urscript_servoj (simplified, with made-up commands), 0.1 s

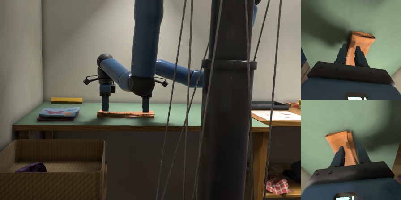R joints -49 11 95 -12 -101 -26, 403 85 833, 21 -7 -98, -93 31 -22, 40. L joints 11 -1 110 6 -97 -118, 462 264 833, 21 -7 -98, 92 -31 22, 28. Torso joints 684. Base. Camera -1026 661 1102, 91 -38 -15, -38 -92 3
right: servoj([-0.8497, 0.1892, 1.6589, -0.2070, -1.7561, -0.4488])
right: rq_move(147)
left: servoj([0.1880, -0.0202, 1.9135, 0.1102, -1.6998, -2.0570])
left: rq_move(180)
set_torso([0.684])
set_base([0.000, 0.000, 0.0000])

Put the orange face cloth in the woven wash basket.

right: servoj([-0.7945, 0.2331, 1.6362, -0.1455, -1.7905, -0.4931])
right: rq_move(93)
left: servoj([0.1385, 0.0503, 1.8717, 0.0741, -1.7836, -2.0113])
left: rq_move(91)
set_base([0.000, 0.000, 0.0002])
